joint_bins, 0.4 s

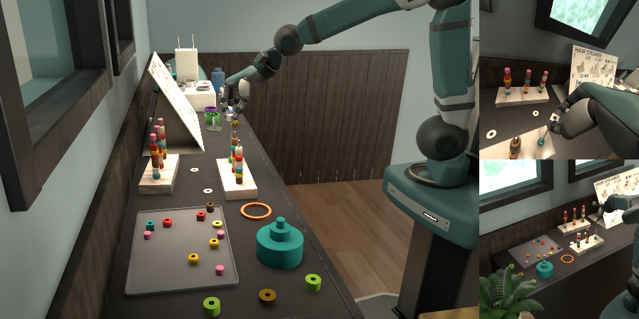R joints 32 2 113 23 31, 519 -255 169, 29 19 -94, 55 -84 0, 3, tips 16 34 124, 16 60 125, 7 45 63. Torso joints 477. Base. Camera 802 690 454, -28 -88 -39, -95 31 0

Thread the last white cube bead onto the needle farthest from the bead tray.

127 132 131 124 123 0 128 128 128 128 128 128 128 128 128 128 128 128 128
